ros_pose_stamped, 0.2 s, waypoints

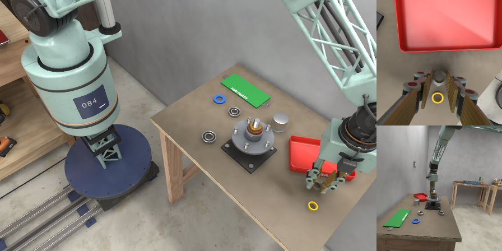R 911 351 50, -1 -1 -100, 89 46 -1, 29. Base. Camera 947 -194 805, -48 40 -78, 65 76 0
pose: {position: {x: 0.9110, y: 0.3510, z: 0.0503}, orientation: {x: -0.518, y: -0.855, z: 0.006, w: 0.003}}
gripper: {position: 0.0288}
base: {forward: 0.0000, left: 0.0000, turn_left: 0.000}

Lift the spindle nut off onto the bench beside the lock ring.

pose: {position: {x: 0.9109, y: 0.3509, z: 0.0309}, orientation: {x: -0.516, y: -0.857, z: 0.001, w: -0.001}}
gripper: {position: 0.0011}
base: {forward: 0.0000, left: -0.0005, turn_left: 0.000}
